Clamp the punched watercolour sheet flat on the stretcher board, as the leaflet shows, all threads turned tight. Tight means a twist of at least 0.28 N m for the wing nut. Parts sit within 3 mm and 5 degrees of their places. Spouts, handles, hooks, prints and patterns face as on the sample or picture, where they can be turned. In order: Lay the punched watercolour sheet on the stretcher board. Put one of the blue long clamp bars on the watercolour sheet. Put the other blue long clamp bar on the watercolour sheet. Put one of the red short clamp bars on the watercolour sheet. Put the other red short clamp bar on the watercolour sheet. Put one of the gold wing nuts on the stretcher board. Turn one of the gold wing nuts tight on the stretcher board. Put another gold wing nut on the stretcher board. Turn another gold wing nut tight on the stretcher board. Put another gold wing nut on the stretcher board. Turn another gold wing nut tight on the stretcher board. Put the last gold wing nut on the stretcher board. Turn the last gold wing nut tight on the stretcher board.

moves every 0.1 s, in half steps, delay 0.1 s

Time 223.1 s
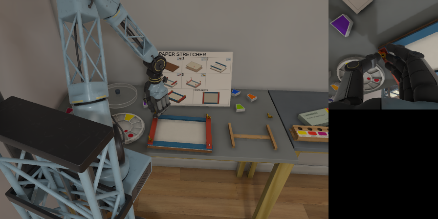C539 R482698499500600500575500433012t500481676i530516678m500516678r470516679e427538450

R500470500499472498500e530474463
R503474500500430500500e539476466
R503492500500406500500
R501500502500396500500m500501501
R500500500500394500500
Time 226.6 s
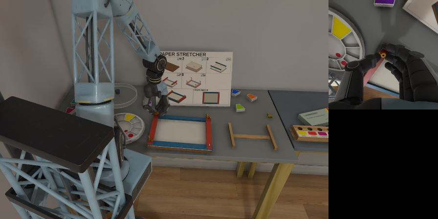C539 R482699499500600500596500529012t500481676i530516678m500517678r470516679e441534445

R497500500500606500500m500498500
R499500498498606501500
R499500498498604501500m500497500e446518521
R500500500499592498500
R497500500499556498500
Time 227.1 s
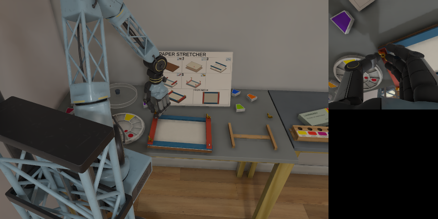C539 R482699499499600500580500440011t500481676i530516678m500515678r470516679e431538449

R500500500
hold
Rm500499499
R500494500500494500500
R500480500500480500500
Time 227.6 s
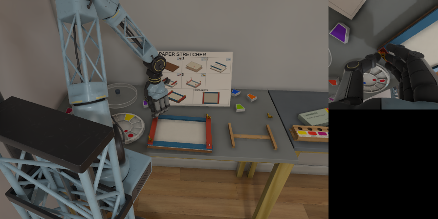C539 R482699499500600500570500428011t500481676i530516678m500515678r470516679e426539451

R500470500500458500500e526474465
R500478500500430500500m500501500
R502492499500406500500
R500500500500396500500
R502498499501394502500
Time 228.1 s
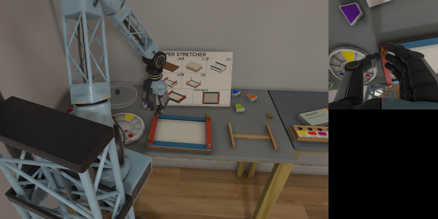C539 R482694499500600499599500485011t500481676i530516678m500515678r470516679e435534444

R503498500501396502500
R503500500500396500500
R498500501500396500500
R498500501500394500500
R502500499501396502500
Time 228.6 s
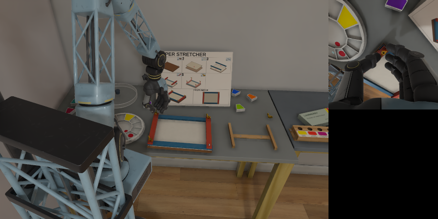C539 R482694499500600499577500564011t500481676i530516678m500516678r470516679e444532441

R500500500501396502500
R500500500500396500500
R501498502500394500500
R501500502500394500500
R501500502500396500500
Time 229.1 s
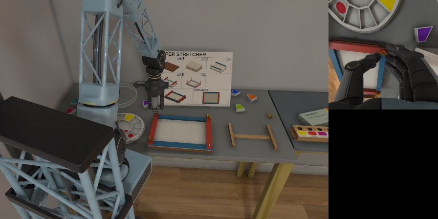C539 R482694499500600499494501600011t500481676i530516678m500516678r470516679e453531437

R499500498500396500500
R497500500500396500500e526498491
R500500500500396500500
R498506501500412500500
R500520500500464500500
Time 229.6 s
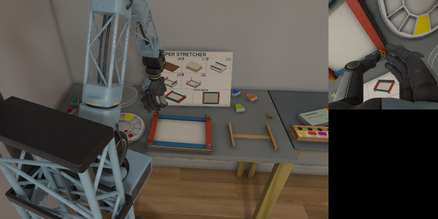C539 R481694500501600500417501556011t500481676i530516678m500516678r470516679e460530435

R500530500498522501500
R500522500501568502500
R502508499500594500500
R500498497500604500500
R500498500500606500500
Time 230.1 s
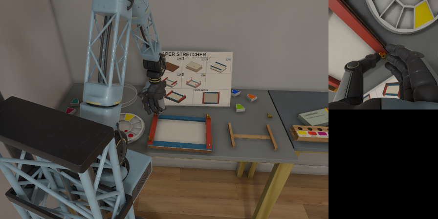C539 R481699499500600500445500583012t500481676i530516678m500517678r470516679e460532439

R502500499500606500500m500499500
R502500499500606500500
R500500500500604500500t500501500
R502500499500604500500m500498500
R502500499500604500500
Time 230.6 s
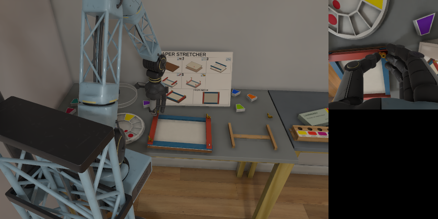C539 R482699499500600500534500594012t500481676i530516678m500517678r470516679e452533442

R502500499500606500500
R499500498499606498500
R499500498497604500500
R499500498498604501500e453512518
R500500497500606500500
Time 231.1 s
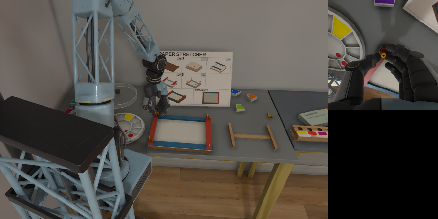C539 R482699499500600499596501529011t500482676i530516678m500516679r470516679e442534445

R499500498499606498500
R499500498499604498500m500498499
R499500498500604500500
R499496498500588500500
R500480500500536500500m500499499
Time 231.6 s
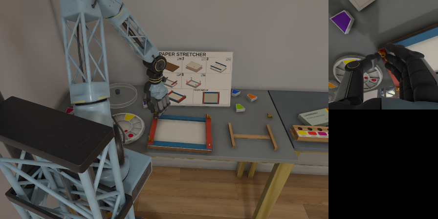C539 R482699499500600500580500440011t500482676i530516678m500516678r470516679e430538449

R500470500500478500500
R502476499500430500500
R500492500500406500500m500500501
R501500502500396500500m500501501
R502500499500394500500
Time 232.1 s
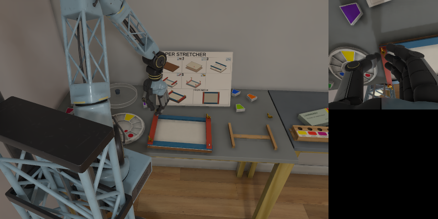C539 R481694499500600500597500476010t500482676i530516678m500515678r470516679e433535445

R502500499500394500500
R501500502500396500500e535492486
R501498502501396502500
R500498500501396502500
R500500500500394500500
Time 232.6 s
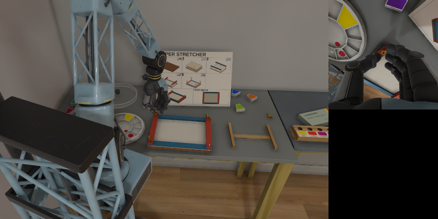C539 R482694499500600499577501564010t500482676i530516678m500516678r470516679e443532441

R500500500500394500500
R500500503500396500500
R501500502501396502500
R500500500501396502500
R500500500500396500500
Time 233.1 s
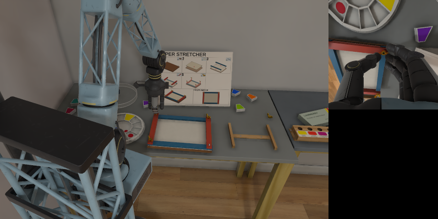C539 R482695500500600500494500600010t500482676i530516678m500516678r470516679e452531438

R500500500500396500500
R498500501500394500500
R500500500500394500500e526498491
R499504498500412500500
R499520498500464500500
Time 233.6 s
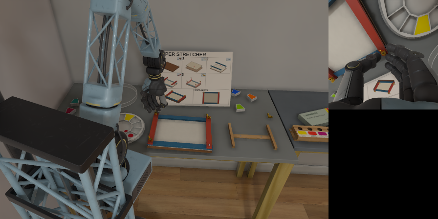C539 R481694500500600500417500555010t500482676i530516678m500516678r470516679e460531435

R500530500500522500500
R500522500501570502500
R500508500500594500500
R502500499500604500500
R500500500500606500500
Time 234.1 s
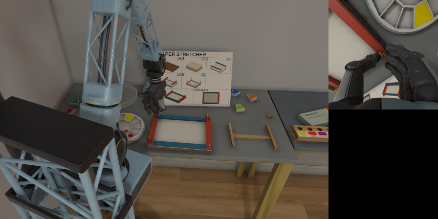C539 R481699499500600500444500583011t500482676i530516678m500516678r470516679e459533439

R502500499500606500500e460502513
R502500499500606500500
R500500500500604500500m500499499
R502500499500604500500
R502500499500606500500
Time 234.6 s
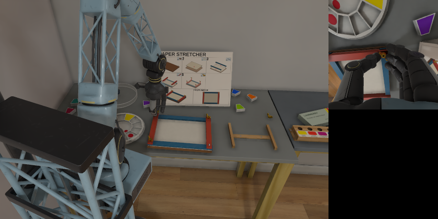C539 R482699499500600500534500594012t500482676i530516678m500517678r470516679e450533442

R499500498500606500500m500498499
R499500498500604500500e453508518
R500500497497604500500
R499500498497604500500
R499500498500606500500
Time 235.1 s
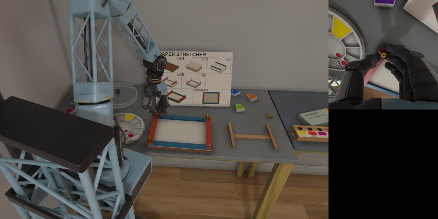C539 R482699499500600499596501529012t500482676i530516678m500517678r470516679e439535446

R499500498500606500500
R499500498500602500500
R500500500499590498500m500498500
R499498498500580500500e473510508
R499500498498562501500e488506504
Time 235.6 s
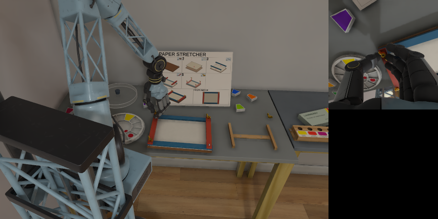C539 R482699499500600500583500445011t500482676i530516678m500516678r470516679e429538450

R502500499500532500500
R500500500
R498500501500500500500
R500500500
hold
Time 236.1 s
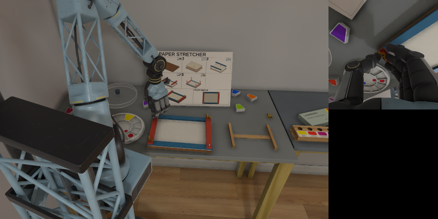C539 R482699499500600500570500428011t500482676i530516678m500516678r470516679e427539451

R499492498500492500500
R500478500500476500500
R500470500500452500500
R500480500500424500500
R502494499500404500500m500501500
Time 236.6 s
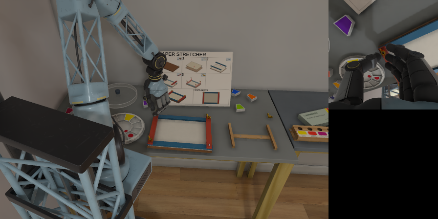C539 R481695499500600500585500447010t500482676i530516678m500515678r470516679e429537447

R503500500500396500500
R502498499502396499500
R500500500500396500500
R500500500500396500500
R501500502501396502500
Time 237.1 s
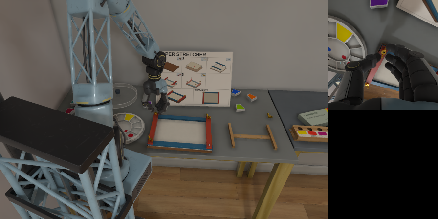C539 R482695499500600499590500543011t500482676i530516678m500516678r470516679e441533442

R500498500501396502500
R502498499500394500500
R501500502500394500500
R501500502500396500500
R501500502500396500500
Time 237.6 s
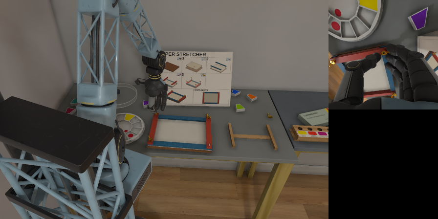C539 R482695499500600500528500596011t500482676i530516678m500516678r470516679e449531439

R500500500500396500500
R498500501500396500500
R500500500500394500500e528498491
R499500498500394500500
R499500498498396501500
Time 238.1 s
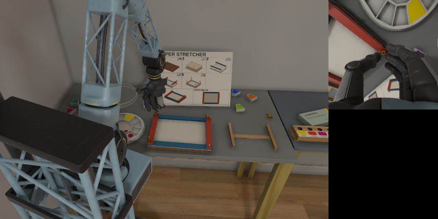C539 R482695500501600500439500579011t500482676i530516678m500516678r470516679e457531436

R500508500498422501500
R501524502501476502500
R498530501501532502500
R500518500500576500500
R500504500500598500500
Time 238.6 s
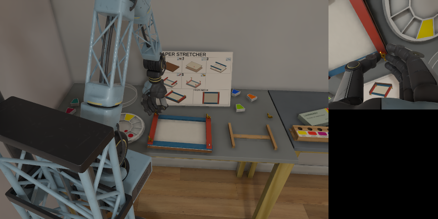C539 R481699500499600500421500561011t500482676i530516678m500516678r470516679e462532438

R500500500500606500500e457500512
R500500497500606500500
R499500498500604500500
R502500499500604500500
R502500499500604500500
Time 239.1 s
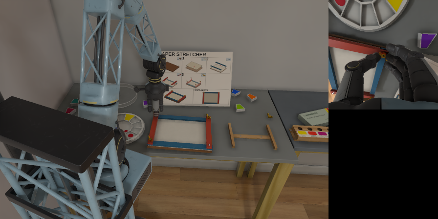C539 R482699499499600500501500600012t500482676i530516678m500517678r470516679e453533441

R500500500499606498500
R500500497499606498500m500499500
R500500500500604500500m500498500
R500500497500604500500e456508518
R500500497498606501500m500498499
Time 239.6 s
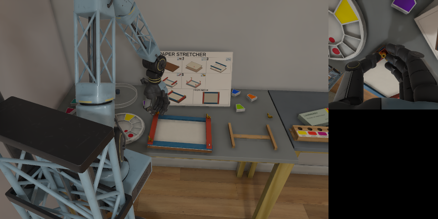C539 R482699499500600500581500559012t500482676i530516678m500517678r470516679e444534444

R499500498498606501500
R499500498500604500500
R499500498499604498500
R499500498499600498500e449518518
R500500500500588500500
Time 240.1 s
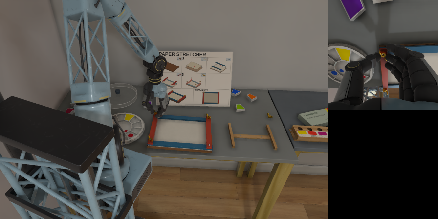C539 R482699499500600500592500462011t500482676i530516678m500516678r470516679e430538450

R499500498500578500500e479508506
R499490498500546500500
R500474500500502500500
R500470500500454500500
R500482500500418500500
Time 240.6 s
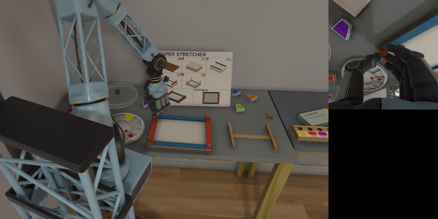C539 R482696499500600500578500437011t500482676i530516678m500516678r470516679e428538449

R503496500500400500500m500500501
R503500500500394500500
R502500499500394500500m500501500
R500500500500394500500
R500500500500396500500
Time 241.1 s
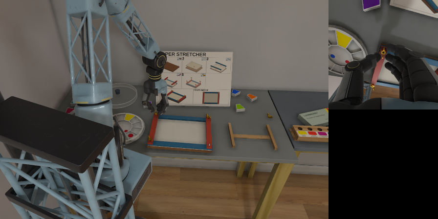C539 R482695499500600499598500521011t500482676i530516678m500516678r470516679e438533443

R501500502500396500500
R501500502501396502500
R500498500501396502500
R500498500500394500500
R500500500500394500500
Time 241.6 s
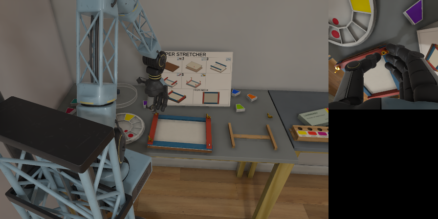C539 R482695499500600500542500591011t500482676i530516678m500516678r470516679e448532439

R500500500500396500500
R500500500500396500500
R498500501500396500500
R500500500500396500500
R500500500501396502500
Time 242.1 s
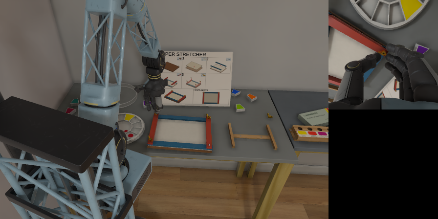C539 R481695500500600500452501588011t500482676i530516678m500516678r470516679e456531436

R500500500501396502500
R500510500500430500500
R500526500500486500500e502512523
R498528501500544500500
R500516500500582500500
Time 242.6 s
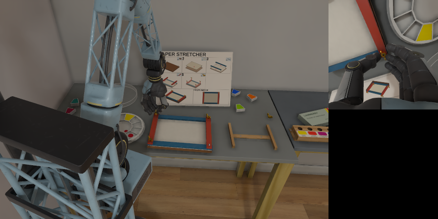C539 R481698500500600500415500552011t500482676i530516678m500516678r470516679e463532436

R502504499500600500500
R502500499500606500500
R500500500500606500500m500499500
R499500498500606500500
R499500498500604500500
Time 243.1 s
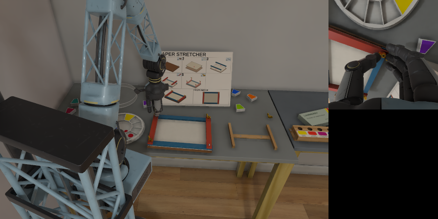C539 R482699499500600500496500600012t500482676i530516678m500517678r470516679e453533441

R502500499500604500500m500498500
R502500499500604500500e458506517
R502500499498606501500
R499500498498606501500m500498500
R500500497500604500500
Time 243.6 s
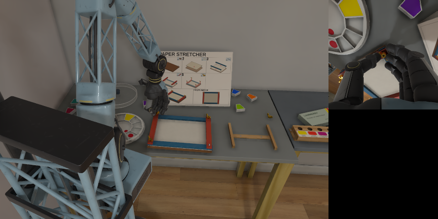C539 R482699499499600500572501570012t500482676i530516678m500517678r470516679e445534444

R499500498499604498500
R499500498499604498500m500498499
R499502498500606500500
R500500497500606500500e450516517
R499500498498598501500
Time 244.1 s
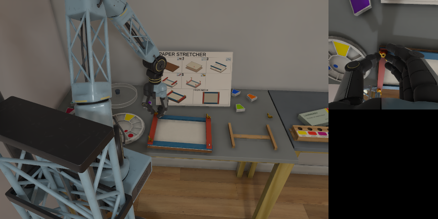C539 R482699499500600500597500475011t500482676i530516678m500516678r470516679e433537449

R497500500498584501500
R498500501500574500500e482506506
R500500500499550498500
R500500500499524498500
hold
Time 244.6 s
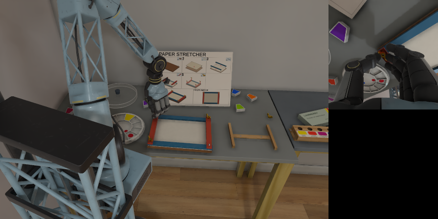C539 R482699499500600500570500428011t500482676i530516678m500516678r470516679e427539451

hold
R500484500500482500500
R500470500500462500500
R502472499501432502500
R502488499501410502500m500501500
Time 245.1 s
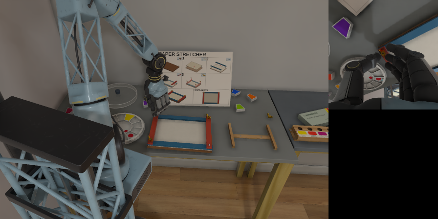C539 R481695499500600500585500448010t500482676i530516678m500515678r470516679e430536446

R503500500500398500500
R500500500500396500500
R500500500500394500500
R500498500500394500500
R502500499502396499500
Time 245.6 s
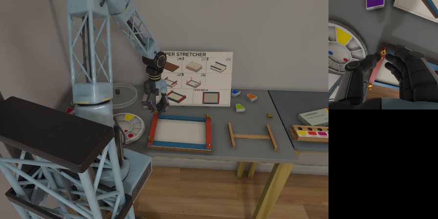C539 R482695499500600499593500537011t500482676i530516678m500516678r470516679e441533442

R500500500501396502500
R501500502501396502500
R501498502500396500500
R500500500500396500500
R500500500500394500500
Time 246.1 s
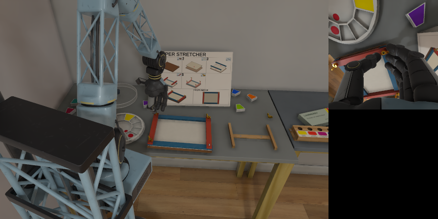C539 R482695499500600500535500594011t500482676i530516678m500516678r470516679e449531439

R501500502500394500500
R500500500500396500500
R498500501500396500500
R500500500500396500500
R500498500500396500500
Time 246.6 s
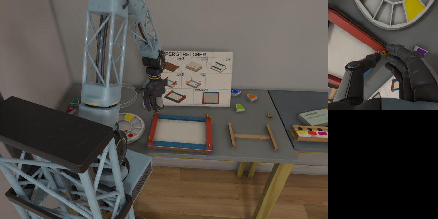C539 R482695500500600500445500584011t500482676i530516678m500516678r470516679e457531436

R499502498498404501500
R500516500498452501500e516508511
R500530500500510500500e499512528
R498526501500562500500e483510528
R502512499500592500500e472504519
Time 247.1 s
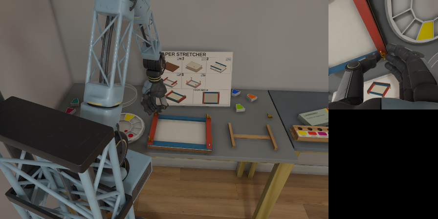C539 R481699500500600499417500556011t500482676i530516678m500516678r470516679e462532437

R502500499500604500500e464502512
R500498500500606500500
R500500500500604500500m500499500
R502500499500604500500
R500500497500606500500
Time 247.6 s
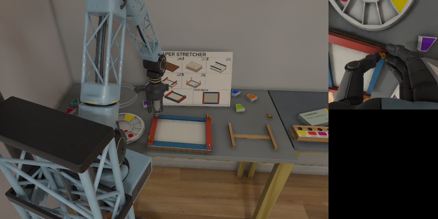C539 R482699499499600499493501600012t500482676i530516678m500517678r470516679e455533441

R500500497500606500500
R500500500499604498500m500498500e454506515
R500500500499604498500
R499500498500606500500
R500500497500606500500m500498499
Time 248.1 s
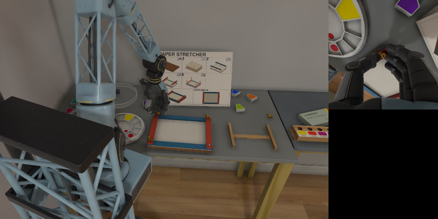C539 R482699499500600500576500564012t500482676i530516678m500517679r470516679e445534445

R500500497500604500500
R499500498499604498500e450512520
R499500498500604500500m500498499
R497500500500602500500
R499500498498594501500
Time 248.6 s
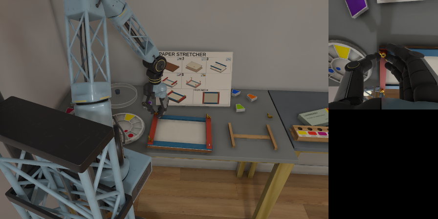C539 R482699499500600500597500477012t500482676i530516678m500517678r470516679e434537448

R500500500498582501500
R500496500500562500500e480506503
R500480500499520498500e500488480
R499468498500472500500e518476467
R500476500500430500500e532476469
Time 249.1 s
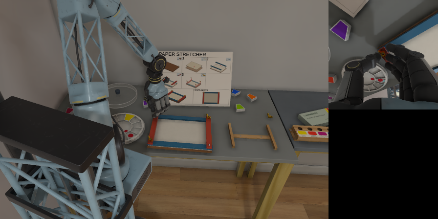C539 R481696499500600500579500439010t500482676i530516678m500515678r470516679e429537447

R502492499500406500500m500501500e540484477
R501500502500396500500
R503500500500394500500
R500500500500394500500
R500500500500396500500
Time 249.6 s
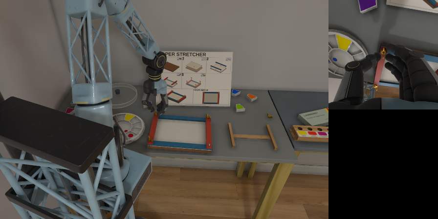C539 R482695499500600499599500513011t500482676i530516678m500516678r470516679e437534443

R500500500501396502500
R501500502501396502500
R503498500501396502500
R500498500500394500500
R500500500500394500500
